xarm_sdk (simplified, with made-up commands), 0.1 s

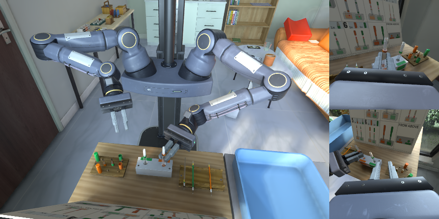R 497 -119 927, 76 35 -55, 41 -91 0, 22. L 552 39 859, 85 -50 -17, -51 -86 0, 12. Base. Camera 968 84 1401, -78 -8 -62, -11 99 0
right.set_servo_cartesian([497.0, -119.0, 927.0, -179.6, -57.0, 24.2])
right.set_gripper_position(172)
left.set_servo_cartesian([552.2, 38.7, 858.6, -179.7, -80.3, -30.7])
left.set_gripper_position(92)
base.move(0.0, 0.0, 0.0)

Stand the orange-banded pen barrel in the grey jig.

right.set_servo_cartesian([497.0, -119.1, 927.0, -179.6, -57.0, 24.2])
left.set_servo_cartesian([552.0, 38.4, 852.8, -180.0, -80.2, -30.4])
left.set_gripper_position(70)
